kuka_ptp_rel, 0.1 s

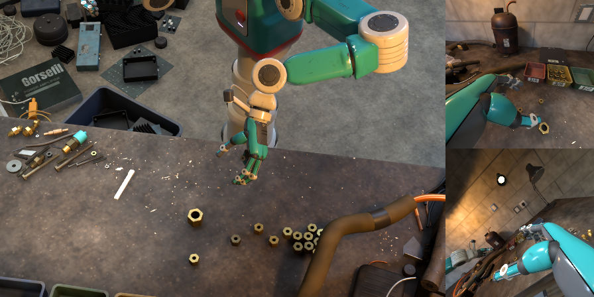R joints 26 17 12 117 -86 74 -122, 328 -81 246, -23 97 12, 97 23 -2, 63, tips 10 -8 81, 14 69 82, 3 70 83, -8 70 80, -19 69 68. L joints 13 105 -12 122 -132 63 -32, 360 344 185, 72 -18 -67, -14 -98 12, 48, tips 10 -2 82, 16 -59 83, 4 -60 83, -7 -26 44, -14 -26 39. Torso joints 404. Camera 755 810 1068, -37 -46 -81, -79 61 2

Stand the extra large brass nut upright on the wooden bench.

L: PTP_REL {A1 -4.29, A2 -4.58, A3 1.87, A4 -1.96, A5 -4.17, A6 -1.67, A7 -4.03}
L: GRIP(48.4)
